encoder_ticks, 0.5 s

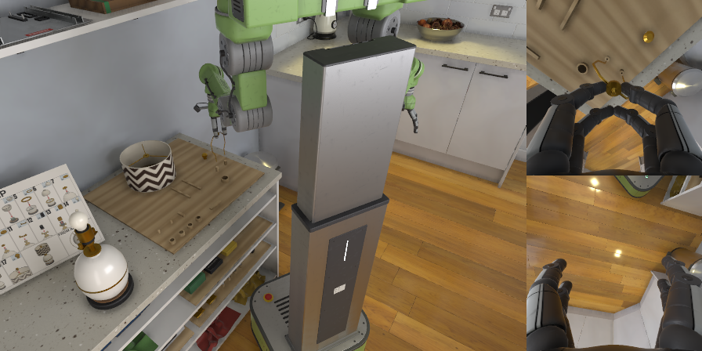R joints 66 5 6 102 62 -150 -50, 233 -543 943, 0 0 -100, 71 71 0, 126, tips 18 -74 147, 18 74 147, -18 74 147, -18 -74 147. L joints -4 -2 57 42 139 124 -57, 526 154 946, -5 -3 -100, 95 -32 -4, 16, tips 18 15 146, 18 -17 146, -18 -6 143, -18 6 142. Torso joints 847. Base. Camera -762 535 1734, 72 -32 -61, -42 -90 -3
2803,2108,2113,3212,2753,341,1485,126,18,-74,147,18,74,147,-18,74,147,-18,-74,147,1997,2020,2696,2531,3628,3454,1402,16,18,15,146,18,-17,146,-18,-6,143,-18,6,142,847,0,0,2048

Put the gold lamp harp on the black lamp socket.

2803,2109,2113,3212,2752,341,1484,126,18,-74,147,18,74,147,-18,74,147,-18,-74,147,1996,2023,2701,2526,3623,3463,1397,1,18,3,142,18,0,140,-18,-1,140,-18,1,140,847,0,0,2048
